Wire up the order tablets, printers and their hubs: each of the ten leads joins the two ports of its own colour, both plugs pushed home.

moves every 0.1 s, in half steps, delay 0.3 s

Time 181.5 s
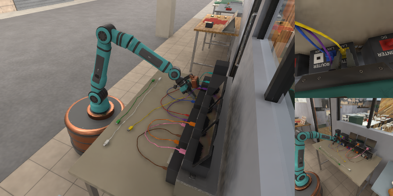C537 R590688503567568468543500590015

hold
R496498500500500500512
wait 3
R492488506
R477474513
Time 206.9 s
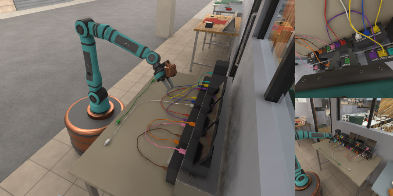C537 R540659486550568447573500569027

R383508412500548500500
R381508412499548502500
R384508411499546502500
R383506411499546502500
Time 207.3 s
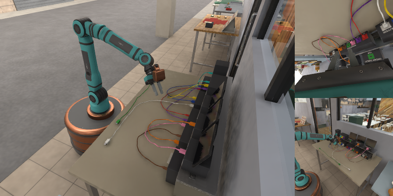C537 R517660468531568434591500542027

R383508413499546502500
R383508412500546502500
R384508413500546502500
R384506414500546502500
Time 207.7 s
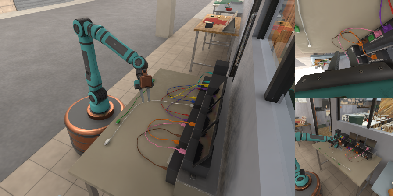C537 R496661453511568428599500516027

R385506414500546500500
R386508416500546500500
R390508418500544502500
R403506428499538502500
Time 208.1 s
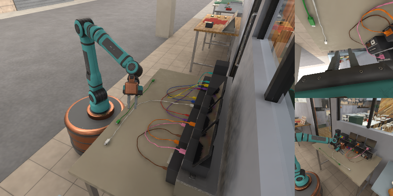C537 R479662439493568427600500491027

R422504444499530502500
R449502466498520501500
R475500482
R491500495
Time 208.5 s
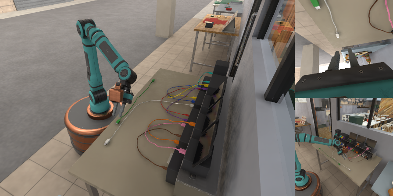C537 R459664424475568432594500465027

hold
hold
hold
hold
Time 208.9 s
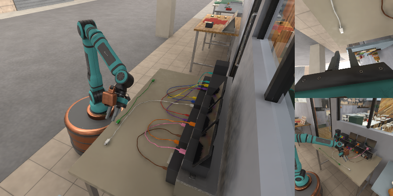C537 R453664420469568434590500457027

hold
R495518494
R490540483500502500500
R483572468502504499500
R480592458
R479608457500504500500
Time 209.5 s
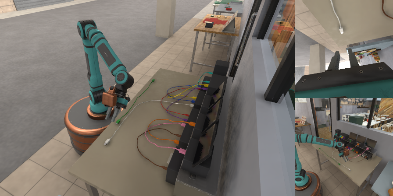C537 R452667418468568434590500457027

R482608464
R487590478500502500500
R491566491
R495534498
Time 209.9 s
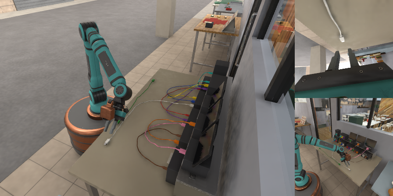C537 R449683411467568435589500455027

hold
hold
hold
R501498502500500500473
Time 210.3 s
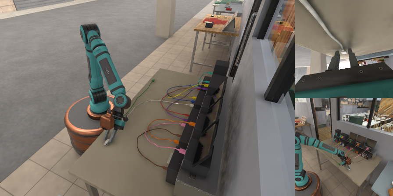C537 R448695409467568435589500455027

hold
hold
R499496503
R499492503
R501474502500498500500
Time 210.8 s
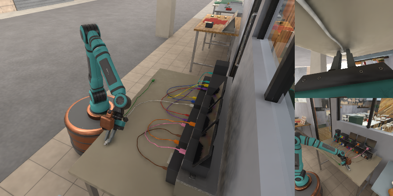C537 R448695409467568435589501455015

R504450498500492500500
R519430488499480498500
R535422481499466498500
R549428472499458498500
R554436469498454501500
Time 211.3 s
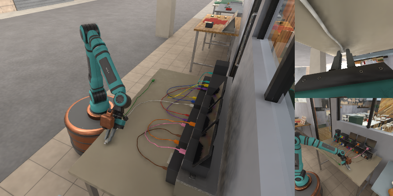C537 R449691409467569435590501456015

R557444468498452499500
R558446468498452498500
R558446467500452498500
R558448466500452498500
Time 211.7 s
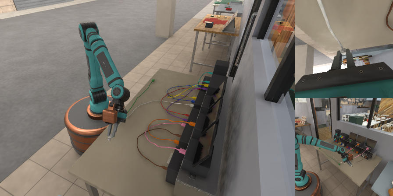C537 R458678403486569429598501481015

R560450466500452498500
R561450466498452498500
R560452466498452500500
R561452466500452500500
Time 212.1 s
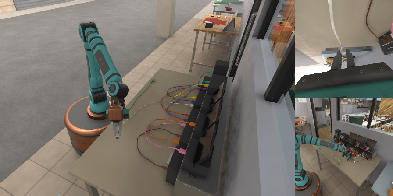C537 R467670398505569427600500507015

R562452467501452498500
R562452466501452498500
R560454466499452497500
R562456468498450499500
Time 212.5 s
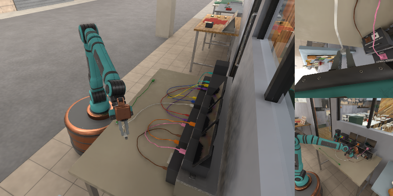C537 R478662392526569432593501536015

R565468467498450499500
R568488464498452499500
R575522463500452500500
R582554461501454499500
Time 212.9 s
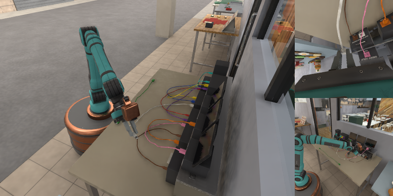C537 R489654385545569442579500561015

R585576462500458497500
R582582464500466497500
R565566472499476498500
R547548482
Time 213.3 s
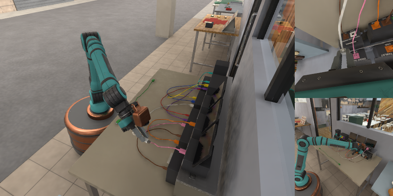C537 R505659377561569460555500584015

R525522492
hold
R501498502
hold
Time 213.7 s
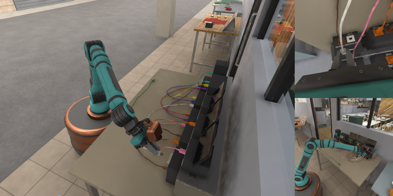C537 R516671372566568469543500590015

hold
hold
hold
R502514504499498503500
R507532506
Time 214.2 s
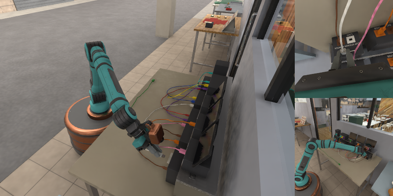C537 R517671372566568469543500590015

R515548517
R522552529
R527548534
R527544529
R524536518
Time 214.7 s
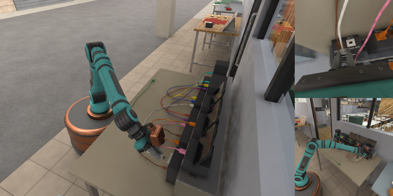C537 R519678373566569469542500591015

R521528508
R517516499
R515506495
R516498492
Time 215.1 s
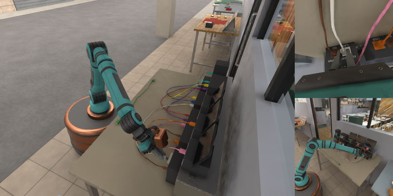C537 R524686377565569469542501591015

R521494493
R524496491
R524498491500500500500
R524498489
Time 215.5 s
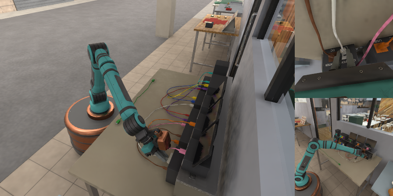C537 R527688376566569469542500591015

R522498490
hold
hold
R505498498
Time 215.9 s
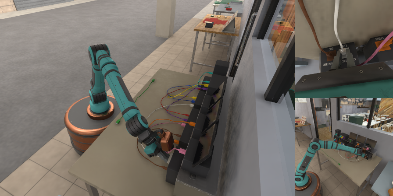C537 R529687375565570470542500591015

R498498501
R496498502
hold
R499498503
hold
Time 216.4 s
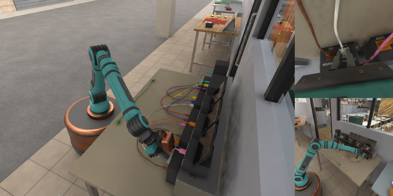C537 R530687375565570470542500591015

hold
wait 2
R499498503500500500512
hold
hold
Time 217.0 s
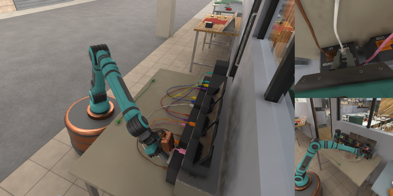C537 R530688375566569469542500591015

hold
R489488505
R475472512
R453448522500504500500
R434426533500510500500
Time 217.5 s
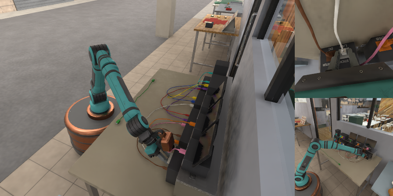C537 R530688375566569469542500591027

R419410540500518500500
R412404543500528500500
R412406547500536500500
R411414554500542500500
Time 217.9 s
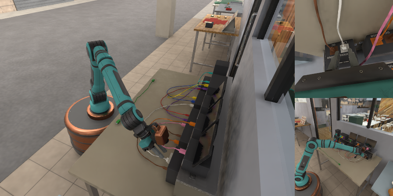C537 R519677380564569466547500588027

R415432564500546500500
R421454574498546501500
R428476581499548501500
R434492586499548501500
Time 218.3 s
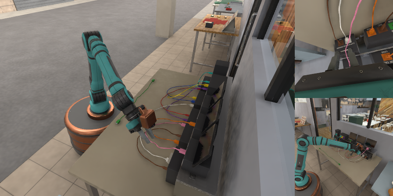C537 R506663387556569454564500577027

R437502591500548500500
R438506594500546500500
R438506594500548500500
R439506592500548500500
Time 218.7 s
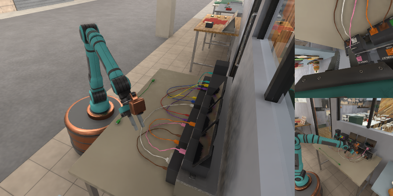C537 R493659402540568439584500555027

R438506593500548500500
R439508593500548500500
R438508593499548502500
R438508592500548502500
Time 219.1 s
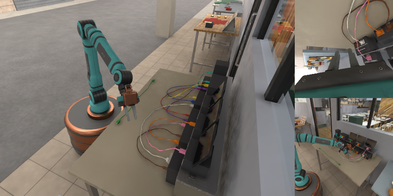C537 R482661418521568430596500529027

R440512590500548502500
R443520586500550500500
R447534580502548500500
R452548572502548500500
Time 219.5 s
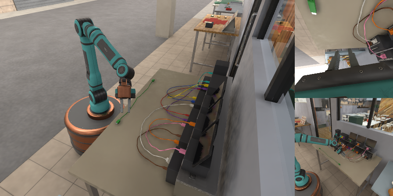C537 R470663437497568426600500497027

R460550560502542502500
R472546544501534502500
R482532527503522501500
hold
